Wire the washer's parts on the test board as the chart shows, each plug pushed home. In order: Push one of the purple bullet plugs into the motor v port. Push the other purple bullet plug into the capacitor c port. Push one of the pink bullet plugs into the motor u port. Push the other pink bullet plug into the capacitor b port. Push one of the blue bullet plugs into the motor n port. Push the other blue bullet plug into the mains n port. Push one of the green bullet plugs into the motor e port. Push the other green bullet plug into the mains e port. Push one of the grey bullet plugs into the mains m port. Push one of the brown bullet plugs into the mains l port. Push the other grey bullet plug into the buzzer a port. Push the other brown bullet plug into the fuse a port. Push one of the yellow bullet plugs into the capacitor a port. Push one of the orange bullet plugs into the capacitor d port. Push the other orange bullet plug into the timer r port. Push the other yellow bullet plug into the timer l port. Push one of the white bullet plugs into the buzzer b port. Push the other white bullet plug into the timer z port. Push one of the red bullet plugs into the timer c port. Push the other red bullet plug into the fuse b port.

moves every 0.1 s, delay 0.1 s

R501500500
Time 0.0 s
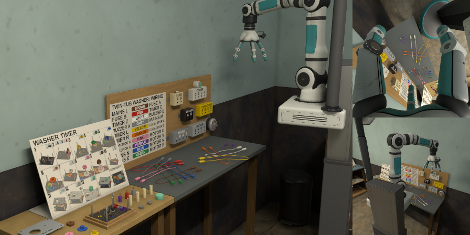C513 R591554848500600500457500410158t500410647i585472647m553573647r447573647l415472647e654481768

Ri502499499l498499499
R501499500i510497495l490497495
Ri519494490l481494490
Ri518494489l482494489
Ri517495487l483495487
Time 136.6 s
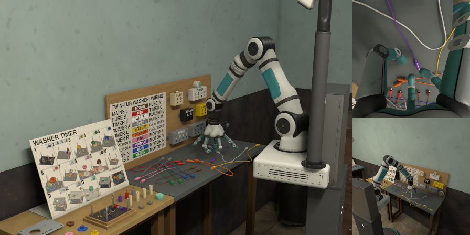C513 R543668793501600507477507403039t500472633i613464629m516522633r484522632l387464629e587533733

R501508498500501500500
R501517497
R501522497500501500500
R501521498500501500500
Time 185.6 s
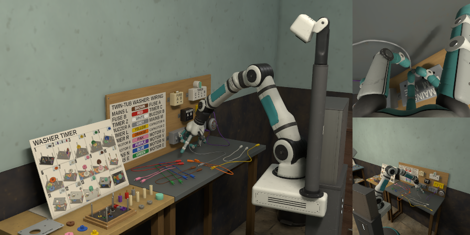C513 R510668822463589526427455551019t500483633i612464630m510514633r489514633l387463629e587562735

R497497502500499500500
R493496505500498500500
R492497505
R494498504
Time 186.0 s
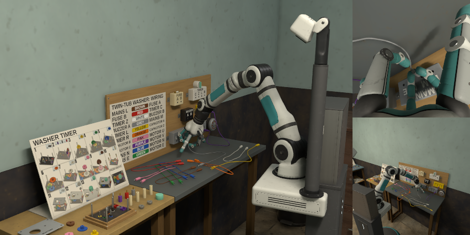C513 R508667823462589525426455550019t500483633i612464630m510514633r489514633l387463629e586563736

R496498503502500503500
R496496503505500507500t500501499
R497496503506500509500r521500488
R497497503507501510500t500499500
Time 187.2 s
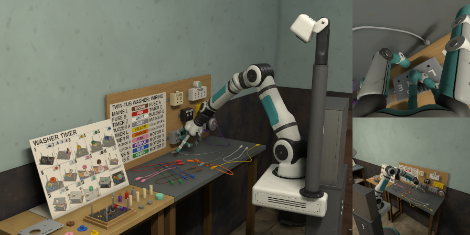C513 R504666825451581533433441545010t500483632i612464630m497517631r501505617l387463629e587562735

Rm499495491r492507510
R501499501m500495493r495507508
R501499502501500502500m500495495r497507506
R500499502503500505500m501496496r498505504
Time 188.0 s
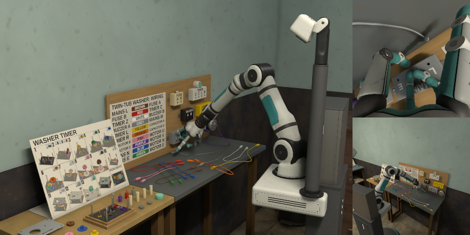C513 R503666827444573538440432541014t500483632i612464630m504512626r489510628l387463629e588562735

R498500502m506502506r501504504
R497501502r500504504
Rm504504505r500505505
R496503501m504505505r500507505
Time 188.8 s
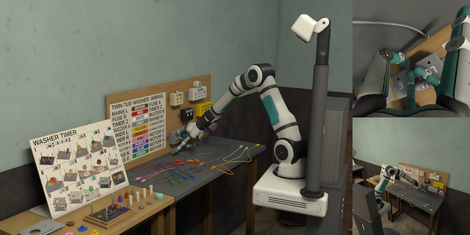C513 R503666828440569542444427540014t500483632i612464630m509510632r491511632l387463629e588562736

Rm503509504r498509504
Rr498510505
R496503500500499500500m504509504
R497503498502499501500m504509504r497510505
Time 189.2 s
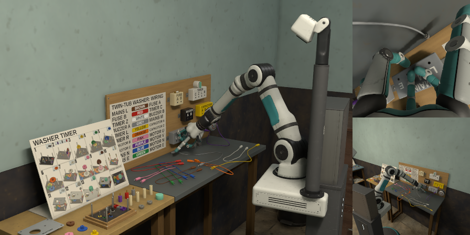C513 R503666828440568542444427539015t500483632i612464630m509511632r491512632l387463629e588562736

R497503496502499503500m504509504
R496503496503499505500
R496502498504499506500
R495501500505499507500
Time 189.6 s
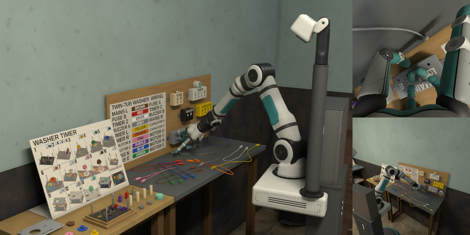C513 R503667827437564544448423537022t500483632i612464630m511516634r488516635l387463629e588562736

R494499502504500506500m501503502r501504501
R494498503m501502502r502503500
R493497503501499500500m500502502r502503500
R493499504m500502501r502503500
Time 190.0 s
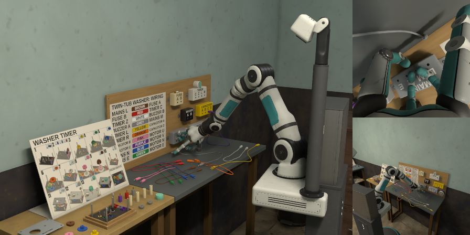C513 R502667827432556547455417533022t500483632i612464630m512516634r488516634l387463629e588563737

R493501504
R493502504m499504501r502504501
Rm498504502
R493502504
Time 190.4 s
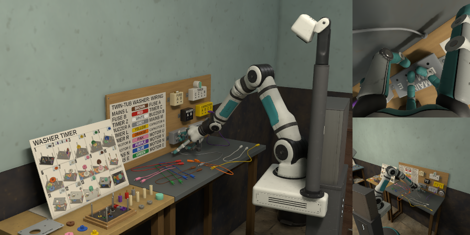C513 R502667828431555548455416531019t500483632i612464630m512513633r490513632l387463629e588563737

R493501504m497504502
R493501503m497505502r501505503
Rr501506503
Rm497506503r501506504
Rm496507503r501507504
R494501502
R497501500
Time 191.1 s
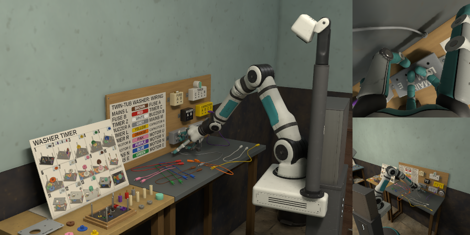C513 R502666828431555548455416531017t500483632i612464630m510512633r490513632l387463629e588563737

R501500497498500498500t500497500m499510502r499510503
R506497494497500497500t500494500m503512501r497512502
R510494491496500495500t500498500m502507501r498507501
R515492488495499493500t500497500m504503499r496503499
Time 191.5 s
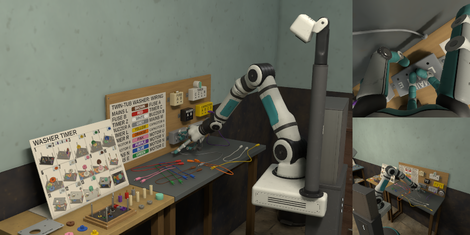C513 R504666826434559546452419534032t500478632i612464630m510523634r489523635l387463629e590561735

R516491486495499493500t500495500m505500498r496500498
R514493478496495493500t500494500m505500498r496499498
R510496467496489493500m504500499
R503497459496484493500
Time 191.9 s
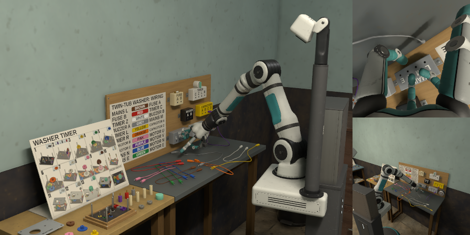C513 R510663816437568537441427534038t500473632i612464630m515523632r484522633l387463629e595556728

R496498456495480492500
R491499454495478490500
R488499453496477489500
R486498453498476489500
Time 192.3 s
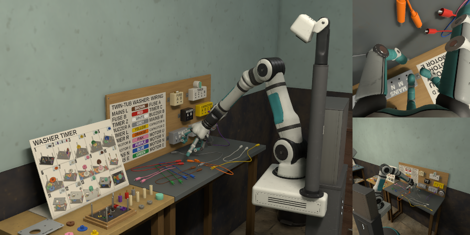C513 R508663799439577517425436520039t500473632i612464630m516523632r484522633l387463629e596554723

R485499453498476488500
R483499453499476488500
R481499454500475489500
R481499454501475489500
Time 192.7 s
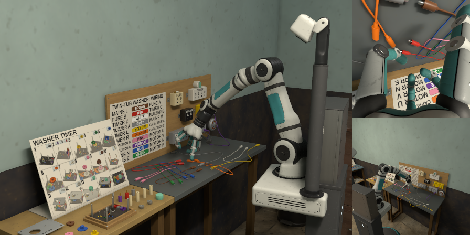C513 R500663775453588494413453487039t500473632i612464630m516523632r484522633l387463629e592554719

R481499455502476489500
R480499455503476489500
R479500455504476489500
R477500456505476490500
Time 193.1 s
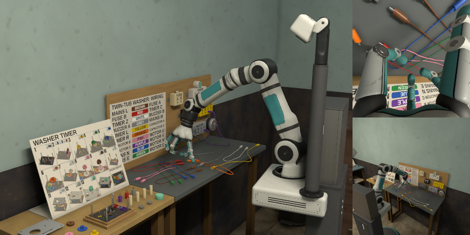C513 R493663758470594486416467457039t500473632i612464630m516523632r484522633l387463629e587555717

R476500457506476491500
R476501458507476492500
R475501458508476492500
R473501459508476493500
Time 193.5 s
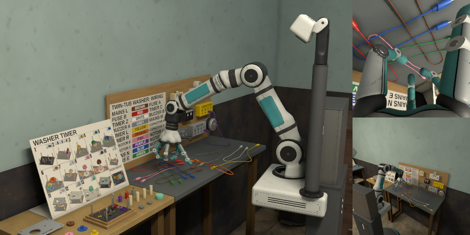C513 R483664739489599489434484427039t500473632i612464630m516523632r484522633l387463629e577558713

R471502461509476494500
R470504466509478495500
R469505471509480496500
R470506483507484498500
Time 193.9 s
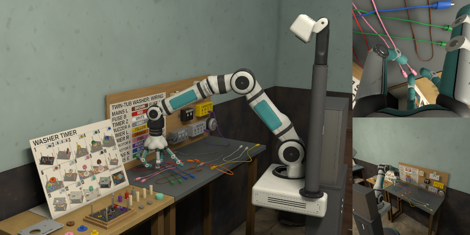C513 R468666722501600503466503406039t500473632i612464630m516523632r484522633l387463629e562567705

R472506495504490499500
R482504502502495500500
hold
hold
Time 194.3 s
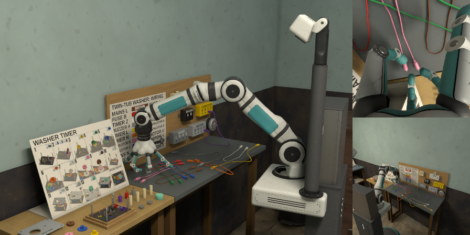C513 R460668721502600507475507403039t500473632i612464630m516523632r484522633l387463629e555573704

hold
R501499500
hold
R501501500
R500509500500498500500
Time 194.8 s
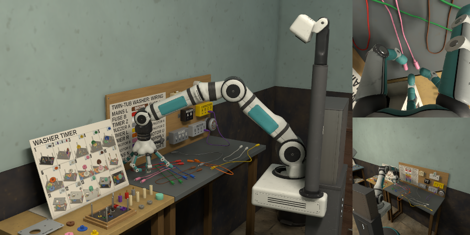C513 R460668720502600507475507403039t500473632i612464630m516523632r484522633l387463629e555573704

R500517501500496500500
R500521501500496500500
R500520500
R500515500500499501500
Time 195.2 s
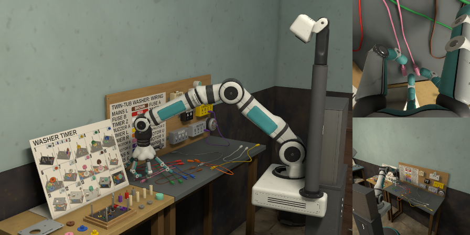C513 R459676720502600507480507402039t500473632i612464630m516523632r484522633l387463629e553575704

R501510500
R502505501
R502503501
hold
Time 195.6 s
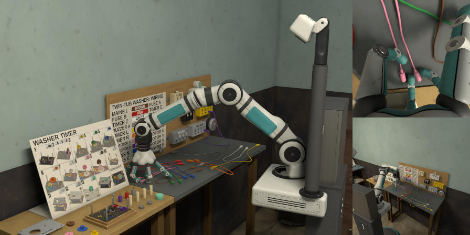C513 R459680720501600507480507402039t500473632i612464630m516522632r484522632l387463629e552576705

hold
Rt500503501i501500499m499499501r501498501
Rt500505501m497496501r503496501
Rt500505500m495493501r505493501
Rt500505499m497496500r503496500
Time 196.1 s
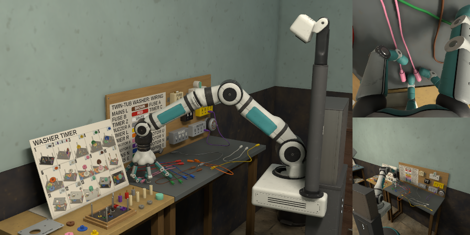C513 R459680720501600507480507402032t500476633i611464631m515520632r486519633l387463629e552576705

Rt500505499r503496500
Rt500504500m501502500
Rt500499499m499499499r501499499
Rt500500498i500500499m497498498r502499498l502501501
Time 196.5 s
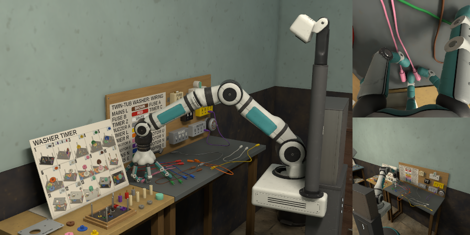C513 R459680720501600507480507402024t500482632i611464631m514517632r488515633l387463629e551576705

Rt500502497i497501503m496496498r503497497l505502504
Rt500503498i494502505l506502505
R501499500t500503499i494502505l506502505
Ri494502504m496498499l506502505
